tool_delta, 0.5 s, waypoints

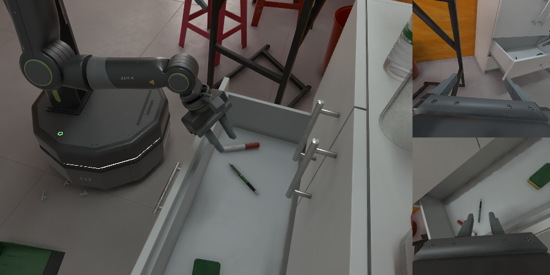R 74 585 483, 51 84 -17, -66 26 -71, 35. L 57 524 1078, 65 47 -60, -66 -4 -75, 110. Camera 800, 4 76 64, 100 -5 0

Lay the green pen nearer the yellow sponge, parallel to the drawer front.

R504437566464460512500 L500500500500500500500
